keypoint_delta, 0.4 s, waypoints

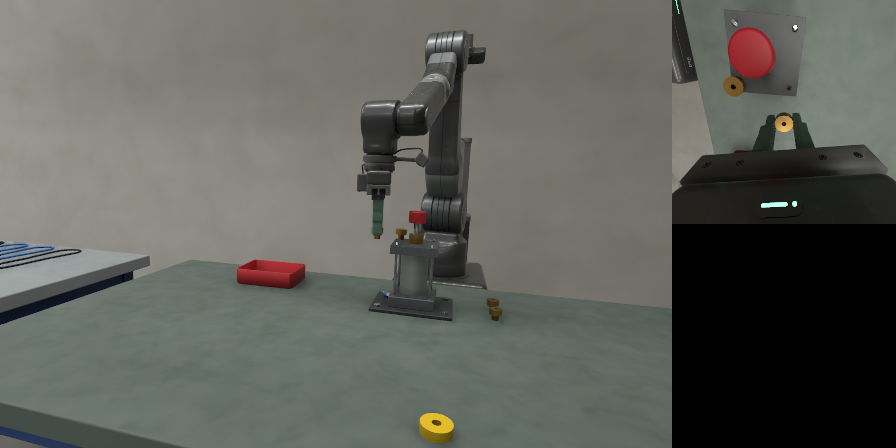R 91 127 860, 1 100 0, -11 0 -99, 24. Base. Camera 300, 0 14 99, 100 -3 0

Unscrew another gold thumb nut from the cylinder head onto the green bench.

R444558523511500466485500533 B500500500
